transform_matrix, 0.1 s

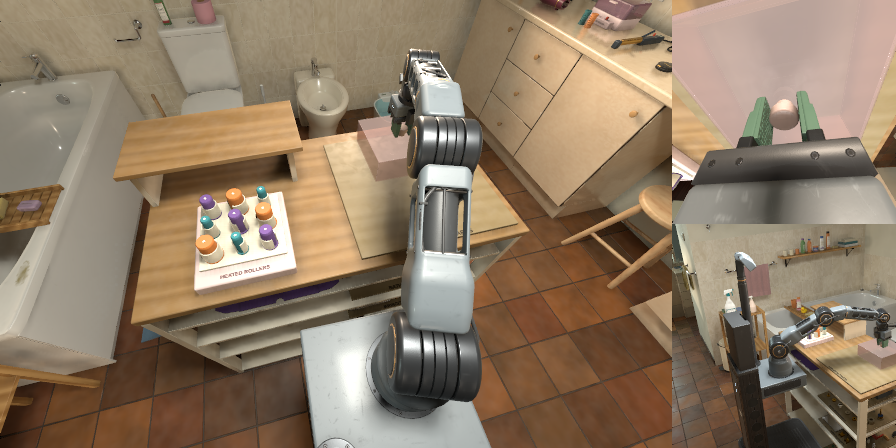R 659 -184 105, 10 1 -99, 4 -100 -1, 31. Base. Camera 11 152 620, 56 -12 -82, -20 -98 0
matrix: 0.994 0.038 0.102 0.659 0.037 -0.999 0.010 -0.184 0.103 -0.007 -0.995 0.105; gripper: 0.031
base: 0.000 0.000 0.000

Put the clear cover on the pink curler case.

matrix: 0.994 0.038 0.102 0.659 0.037 -0.999 0.010 -0.184 0.102 -0.007 -0.995 0.111; gripper: 0.001
